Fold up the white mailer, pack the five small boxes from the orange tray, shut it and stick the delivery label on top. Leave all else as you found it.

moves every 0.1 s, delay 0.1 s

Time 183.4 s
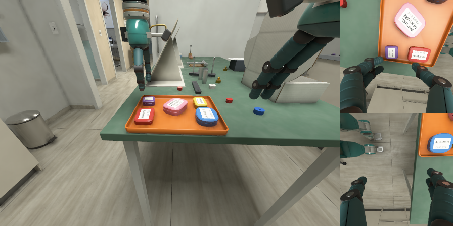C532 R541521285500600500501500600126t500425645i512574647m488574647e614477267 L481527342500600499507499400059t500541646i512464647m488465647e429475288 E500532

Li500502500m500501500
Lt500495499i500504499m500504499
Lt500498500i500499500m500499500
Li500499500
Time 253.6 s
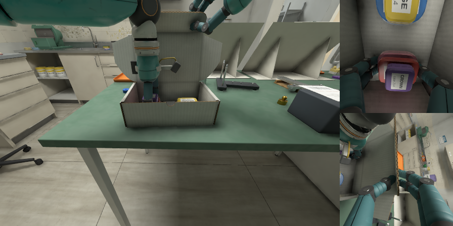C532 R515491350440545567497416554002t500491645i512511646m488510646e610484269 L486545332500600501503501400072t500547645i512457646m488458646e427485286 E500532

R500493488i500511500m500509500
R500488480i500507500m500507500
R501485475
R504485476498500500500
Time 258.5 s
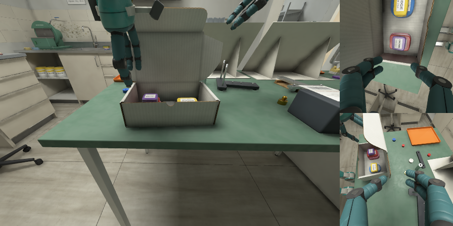C532 R546490358435575513513495599040t500471645i512528646m488528646e597468280 L477517326499597525503525403060t500540645i512462646m488463646e406472282 E500532

L456473496t500495500i500504500m500504500
R500500500 L459471500499499498500t500496500
L467473506497498487500t500497499i500504499m500504499
L475477510496498475500t500498500i500501500m500501500
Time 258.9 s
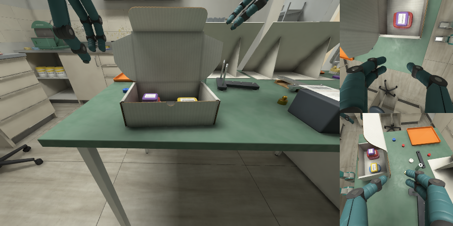C532 R546490358435575513513495599040t500471645i512528646m488528646e598468280 L457505324500597526504526403044t500532645i512470647m488471647e391465273 E500532

L481478515496498469500t500496500i500503500m500503500
L485477518496497467500t500501501i500499501m500499501
L488479520495497468500t500500501m500499500
L491484523496497471500t500501500i500499500
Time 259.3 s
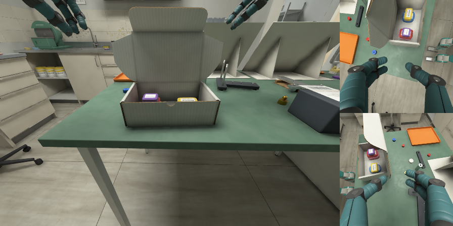C532 R546490358435575513513495599040t500471645i512528646m488528646e598468280 L447493330541589520516514402038t500528645i512473646m488473646e380467263 E500532

L499494534498498481500
L506503545
L511507545
L510508537
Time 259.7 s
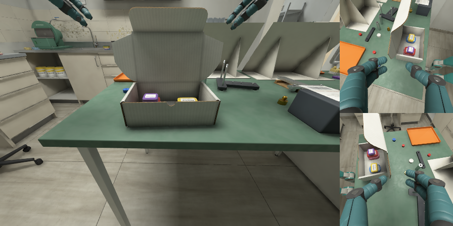C532 R546490358435575513513495599040t500471645i512528646m488528646e598468280 L446489344565574518521505402040t500529645i512472647m488472646e386472268 E500532

L505505521
hold
hold
L500501500
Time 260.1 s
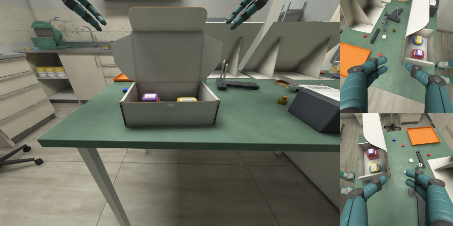C532 R546490358435575513513495599040t500471645i512528646m488528646e597468280 L449491355564575517521505402040t500529645i512472647m488472646e395471275 E500532

R499502500 L502502500
R493509498 L509508499
R485516495501500500500 L515515497501500500500
R482520494 L519519496e498510498
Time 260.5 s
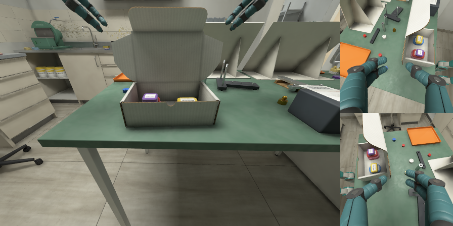C532 R545491358435575513513495599040t500471645i512528646m488528646e598469279 L450492354564575518521505402040t500529645i512472647m488472646e395472275 E500532

R483519495501500501500t500503500i500496500m500496500 L519518497502500500500t500496500i500504500m500504500e499508498
R486516496i500495500m500495500 L516515498t500495500i500505500
R489513497501500500500t500504500 L511511498m500505500
R492510498t500504501i500495500m500496500 L507510499t500495500i500505500m500504500
